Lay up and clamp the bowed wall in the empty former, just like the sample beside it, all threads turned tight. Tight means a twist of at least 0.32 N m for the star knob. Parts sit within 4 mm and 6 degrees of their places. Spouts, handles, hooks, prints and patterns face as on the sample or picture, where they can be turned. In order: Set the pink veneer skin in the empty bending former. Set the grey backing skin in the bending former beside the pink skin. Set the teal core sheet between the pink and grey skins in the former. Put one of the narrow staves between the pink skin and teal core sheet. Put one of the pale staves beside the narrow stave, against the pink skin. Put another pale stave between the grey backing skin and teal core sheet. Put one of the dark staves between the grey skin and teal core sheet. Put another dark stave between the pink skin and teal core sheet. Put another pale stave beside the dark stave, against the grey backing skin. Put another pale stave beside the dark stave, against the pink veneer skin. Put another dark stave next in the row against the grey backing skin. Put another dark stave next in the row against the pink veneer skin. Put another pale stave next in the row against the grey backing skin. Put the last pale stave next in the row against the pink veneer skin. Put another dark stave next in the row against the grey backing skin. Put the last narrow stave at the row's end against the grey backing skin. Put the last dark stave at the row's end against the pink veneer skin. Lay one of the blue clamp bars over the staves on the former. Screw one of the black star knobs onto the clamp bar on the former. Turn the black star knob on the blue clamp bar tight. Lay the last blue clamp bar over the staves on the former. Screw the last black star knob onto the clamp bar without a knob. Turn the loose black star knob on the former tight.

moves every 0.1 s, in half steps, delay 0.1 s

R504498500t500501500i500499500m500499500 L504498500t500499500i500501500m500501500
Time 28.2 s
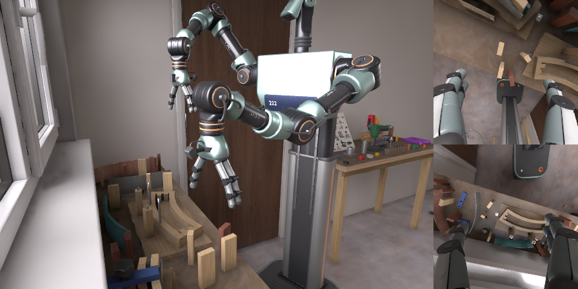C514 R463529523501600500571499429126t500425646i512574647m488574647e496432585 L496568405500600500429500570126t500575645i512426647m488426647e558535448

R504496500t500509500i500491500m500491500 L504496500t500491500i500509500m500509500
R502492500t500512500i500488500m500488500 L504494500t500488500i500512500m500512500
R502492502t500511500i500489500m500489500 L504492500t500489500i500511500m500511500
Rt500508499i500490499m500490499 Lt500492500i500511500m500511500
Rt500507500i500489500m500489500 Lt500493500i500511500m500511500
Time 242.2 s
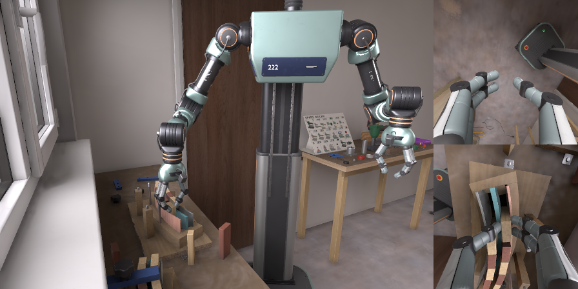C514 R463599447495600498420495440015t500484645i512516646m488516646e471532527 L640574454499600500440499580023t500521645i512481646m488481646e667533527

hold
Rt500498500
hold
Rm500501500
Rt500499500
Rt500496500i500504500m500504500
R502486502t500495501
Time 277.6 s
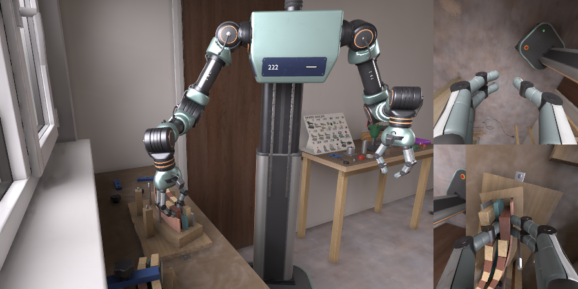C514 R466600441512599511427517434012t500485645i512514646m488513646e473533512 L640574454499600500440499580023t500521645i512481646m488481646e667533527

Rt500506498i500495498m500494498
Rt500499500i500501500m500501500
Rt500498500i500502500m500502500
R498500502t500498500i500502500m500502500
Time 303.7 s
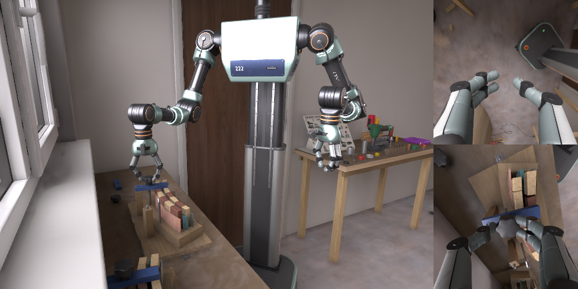C514 R436588481503600499600497499028t500477644i512523646m488523646e467537553 L592574470500600501467499595023t500521645i512481646m488481646e640533530

R502502504500612500500
R504502504500614500500
R504502504498612500500
R504502504498614500500
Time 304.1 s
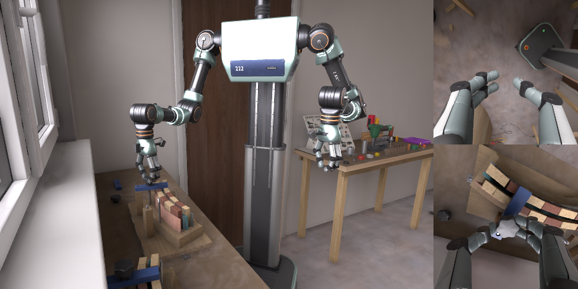C514 R436588481501600497570497429028t500477644i512523646m488523646e467537555 L592574470500600501468499595023t500521645i512481646m488481646e640533530

R506502502500614500500
R506502502500612500500
R504502500500612500500
R504502500498612500500
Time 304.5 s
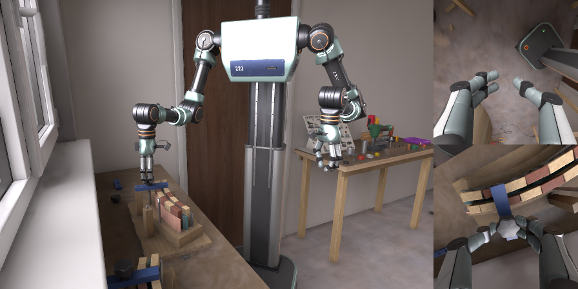C514 R437588481498600497499497400028t500478644i512523646m488523646e469538555 L592574470500600501468499595023t500521645i512481646m488481646e640533530

R504502500498612500500
R504502498498614500500
R504502498500614498500t500524490i500479492m500478491
R502502498500614498500
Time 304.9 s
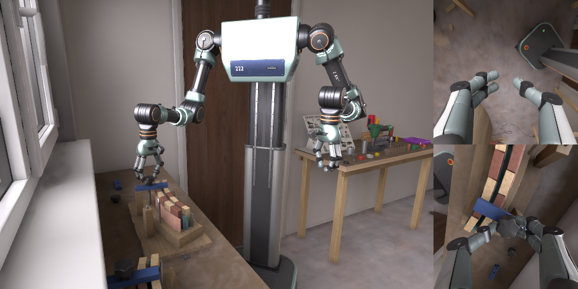C514 R437588481497600499429497429028t500478644i512522646m488523647e471538554 L592574470500600501468499595023t500521645i512481646m488481646e640533530

R502502498500614500500
R502502498500614500500
R500502498500614500500
R500502498498612500500
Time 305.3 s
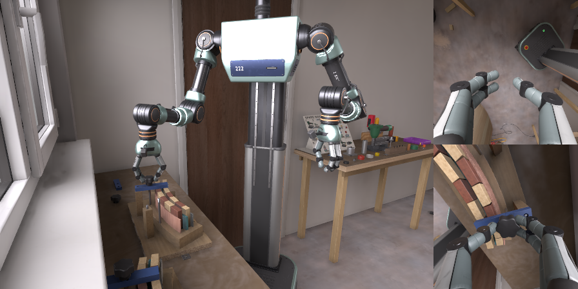C514 R437589480498600502400498501028t500477644i512522646m488523646e471538552 L592574469500600501467499595023t500521645i512481646m488481646e640533530

R500502498500612502500
R498502498500612500500
R498502498500614500500
R498502500500614500500
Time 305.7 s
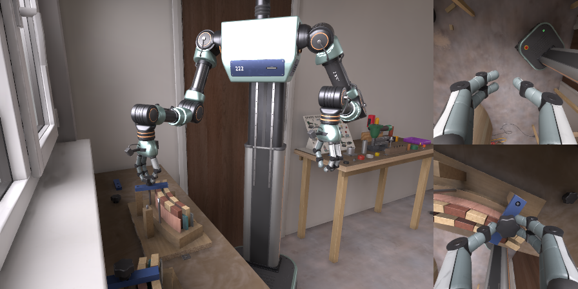C514 R437589480499600503429497571028t500478644i512522646m488523646e470537550 L592574470500600501468499595023t500521645i512481646m488481646e640533530

R498502500500612500500
R498502502500610500500
R498502502500606500500
R498502502500572500500
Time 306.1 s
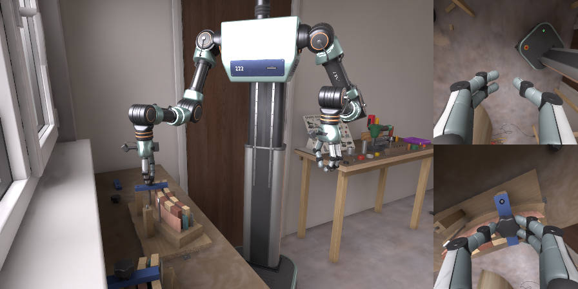C514 R436589480502600503499497600028t500478644i512522646m488523646e468536550 L592574470500600501468499595023t500521645i512481646m488481646e640533530

hold
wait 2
R500498502
hold
hold
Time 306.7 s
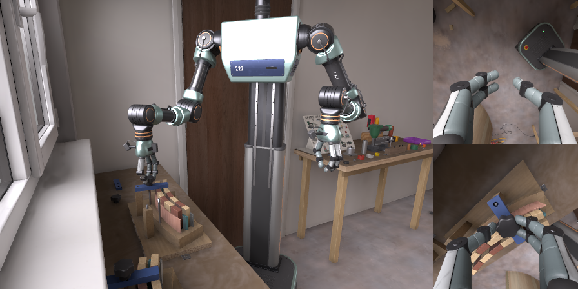C514 R436589480502600502520497598028t500477644i512522646m488523646e468536550 L592574470500600501468499595023t500521645i512481646m488481646e640533530

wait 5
Rt500517494i500485495m500484495
Rt500505499i500495499m500495499
Rt500499500i500501500m500501500
Rt500498500i500502500m500502500
Rt500497500i500503500m500503500
Rt500496500i500505500m500504500
Rt500493500i500508500m500507500
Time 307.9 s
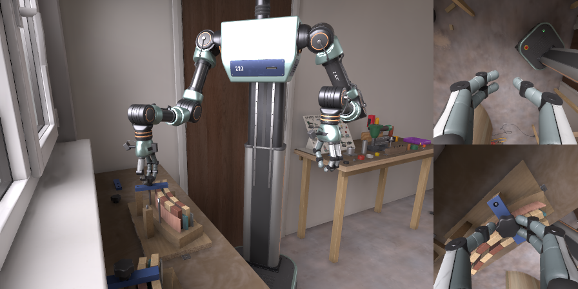C514 R436589480502600503521497598034t500475645i512525647m488526647e468536550 L592574469500600501468499595023t500521645i512481646m488481646e640533530

Ri500506500
Rm500503500
hold
R502498502500490500500t500499501
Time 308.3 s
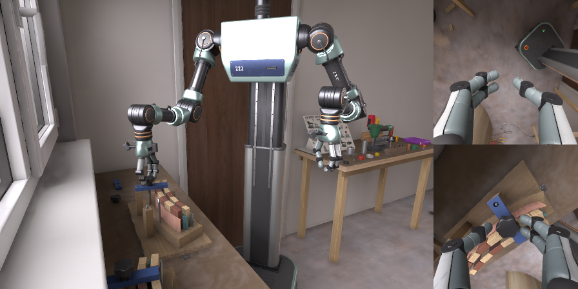C514 R436589480502600503521497598047t500468645i512532647m488532647e468536550 L592574469500600501467499595023t500521645i512481646m488481646e640533530

R502500502498450500500
R502502502498410498500
R500502504498388498500
R500500502498384498500
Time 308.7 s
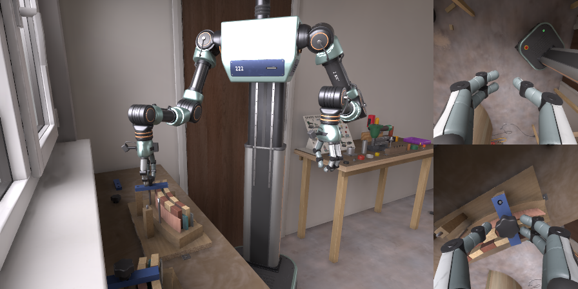C514 R436589480502600502488498599048t500467646i512532647m488532647e468536551 L592574469500600501468499595023t500521645i512481646m488481646e640533530

R500498504496384500500
R500498502496382498500
R500498504498384500500
R500498502498384500500
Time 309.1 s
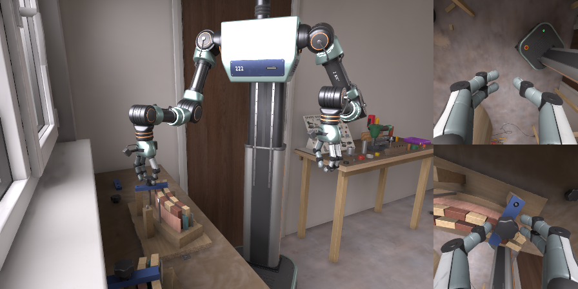C514 R436589480501600502419500559048t500467646i512532647m488532647e468537551 L592574469500600501468499595023t500521645i512481646m488481646e640533530

R502498502498382500500
R502498502498382500500
R502498504498382500500
R502498504500382500500
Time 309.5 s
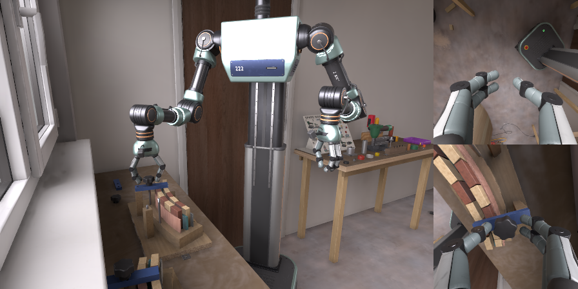C514 R436589480500600501402500482048t500467646i512532647m488532647e469537552 L592574469500600501468499595023t500521645i512481646m488481646e640533530

R500498504500382500500
R502498504500384500500
R502498504500384500500
R502498502500382500500
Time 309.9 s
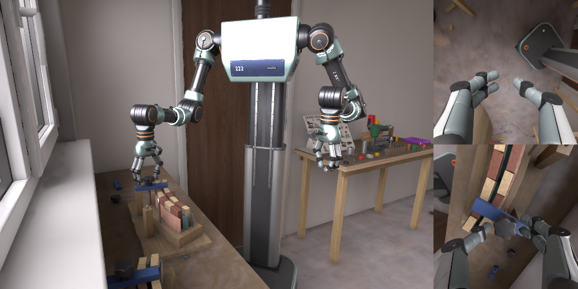C514 R437589480500600500446500416048t500467646i512532647m488532647e469537553 L592574469500600501468499595023t500521645i512481646m488481646e640533530

R500498500500382500500
R500498500500382500500
R500498502500382500500
R502498502500382500500
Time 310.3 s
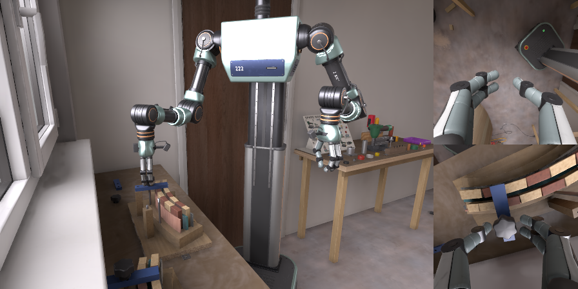C514 R437589480500600500525500403048t500467646i512532647m488532647e469537553 L592574469500600501468499595023t500521645i512481646m488481646e640533530

R502498504500382500500
R500498502500384500500
R500498504500382500500
R500498502500382500500
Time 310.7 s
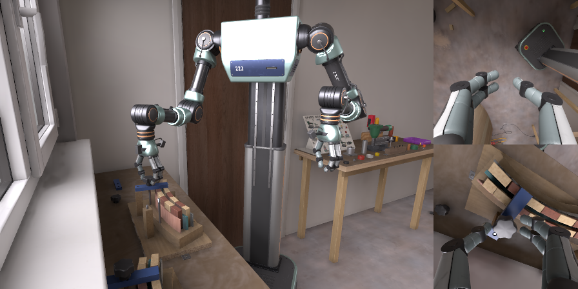C514 R437589480500600500588500452048t500467646i512532647m488532647e469537553 L592574469500600501467499595023t500521645i512481646m488481646e640533530

R502500502500384500500
R500498502500382500500
R500498502500382500500
R500498502500394500500
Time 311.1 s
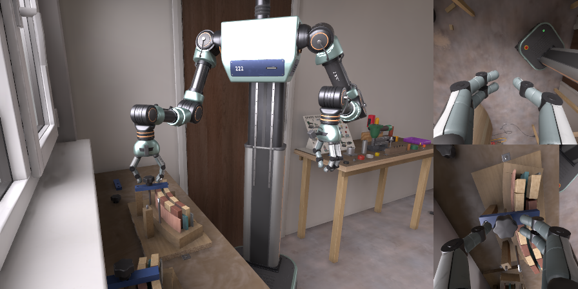C514 R437589480501600500594499533048t500467646i512532647m488532647e469537553 L592574469500600501468499595023t500521645i512481646m488481646e640533530

R502498502500436500500
R502498502500476500500
hold
Rt500506500i500495500m500495500
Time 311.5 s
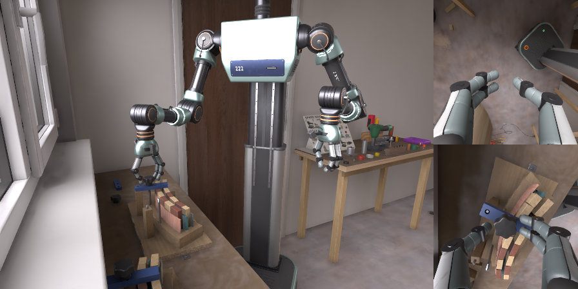C514 R437589480501600500567500574048t500467646i512532647m488532647e469537553 L592574469500600501468499595023t500521645i512481646m488481646e640533530

hold
Rt500506500i500495500m500495500
Rt500506500i500495500m500495500
Rt500506500i500495500m500495500
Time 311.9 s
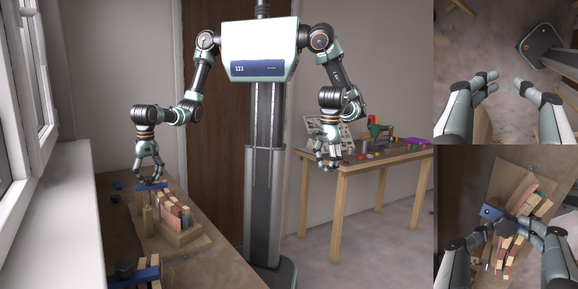C514 R437589480501600500567499574038t500472646i512528647m488528647e469537553 L592574469500600501468499595023t500521645i512481646m488481646e640533530

Rt500501500i500495500m500495500
Ri500495500m500495500
Rt500508498i500496499m500496499
Rt500519493i500490496m500489496
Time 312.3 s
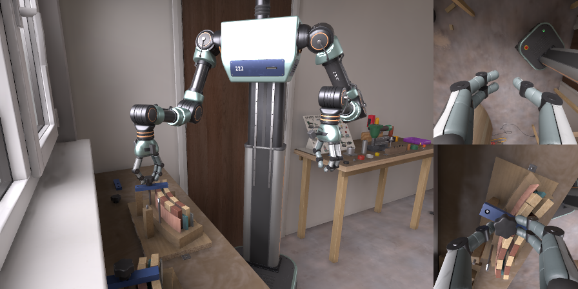C514 R437589480501600500567499574032t500474646i512524647m488524647e469537553 L592574469500600501467499595023t500521645i512481646m488481646e640533530

Rt500528488i500483493m500482493
R500498502500510500500t500529487i500481493m500480493
R500498502500550500500
R502498504500590500500
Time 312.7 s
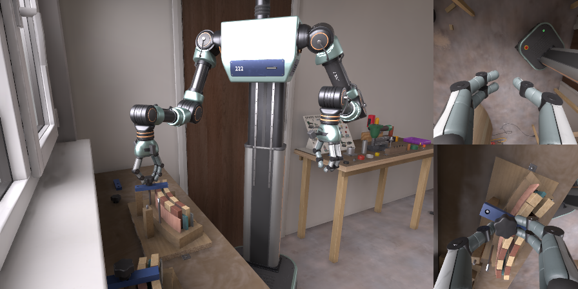C514 R437589480501600500569499573028t500477645i512522646m488522646e469537553 L592574469500600501467499595023t500521645i512481646m488481646e640533530

R502498504500612500500t500527488m500480493
R502498504500618500500
R502498502500618500500
R502498502500618500500
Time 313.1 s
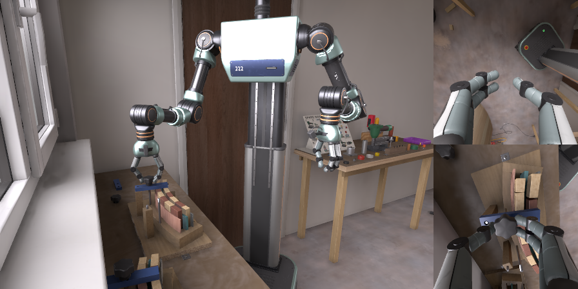C514 R437589480501600500599499511028t500477645i512522646m488522646e469537553 L592574469500600501467499595023t500521645i512481646m488481646e640533530

R502498502500618500500
R502498502500616500500
R504498502500616500500
R504498502500616500500
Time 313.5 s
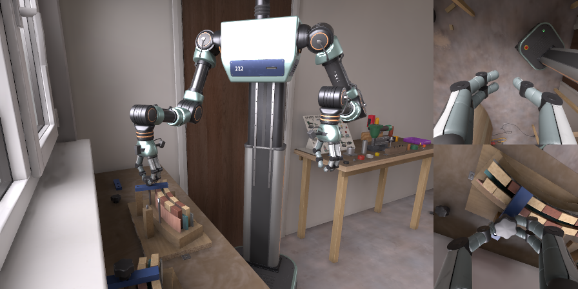C514 R436589480501600500575499434028t500477645i512522646m488522646e468537553 L592574470500600501468499595023t500521645i512481646m488481646e640533530

R502498502500616500500
R502498500500616500500
R502496500500618500500
R502496500500618500500
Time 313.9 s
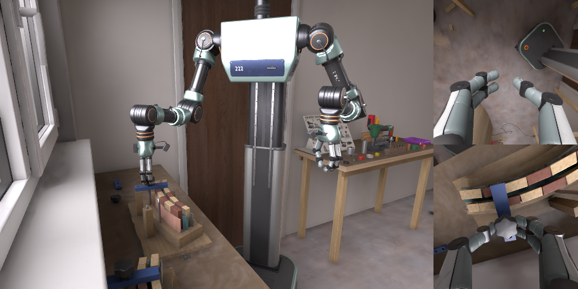C514 R436589481500600500504500400028t500477645i512522646m488522646e469537553 L592574470500600501468499595023t500521645i512481646m488481646e640533530

R502498500500616500500
R502498500500616500500
R502496500500616500500
R500498500500618500500
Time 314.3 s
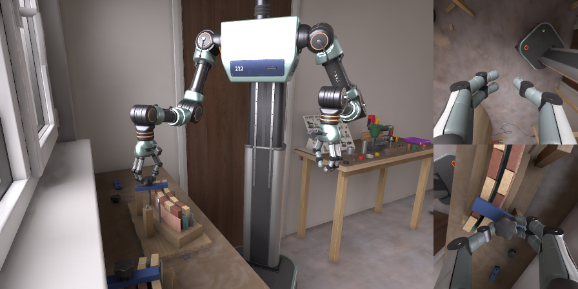C514 R436589481500600500429500429028t500477645i512522646m488522646e469537553 L592574470500600501468499595023t500521645i512481646m488481646e640533530

R500498500500616502500
R500496500500616502500
R500498500500620500500
R500498500498618500500
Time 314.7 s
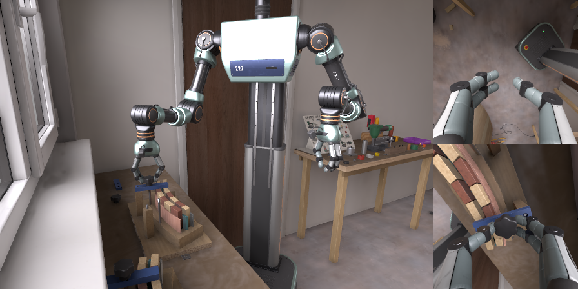C514 R437589481500600501400500504028t500477645i512523646m488522646e469537553 L592574470500600501467499595023t500521645i512481646m488481646e640533530

R500496500498618500500
R500498500500616500500
R498498502500616500500
R500498502500616502500
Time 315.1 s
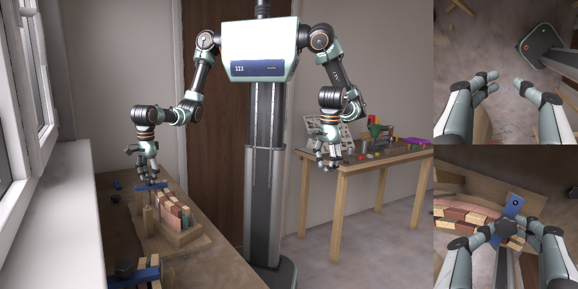C514 R437589481501600500435500576028t500477645i512523646m488522646e469537553 L592574470500600501467499595023t500521645i512481646m488481646e640533530

R500498502500618502500
R500498502500606500500
R500498504498568500500
hold
